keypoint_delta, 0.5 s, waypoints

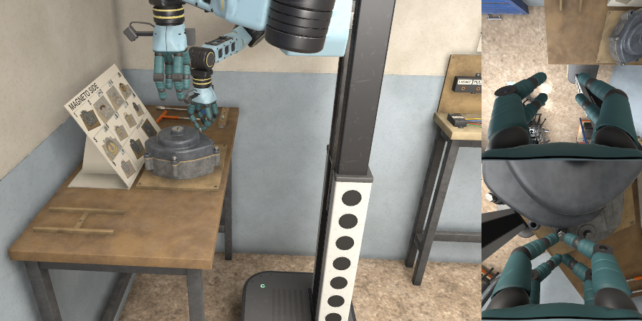R -119 556 1284, 0 100 0, -86 0 52, 6, tips 18 -11 131, 19 11 131, -19 6 130, -19 -6 130. L -138 287 852, 0 100 1, 6 -1 100, 44, tips 19 31 131, 19 -30 131, -19 -31 131, -19 30 131. Base. Camera 1520, 0 47 88, 100 0 0

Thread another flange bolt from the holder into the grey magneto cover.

R500509499496500503505500497t500505499i500493497m500494497r500506497 L500500500500500504500500495t500500500i500500500m500500500r500500500 B500500500
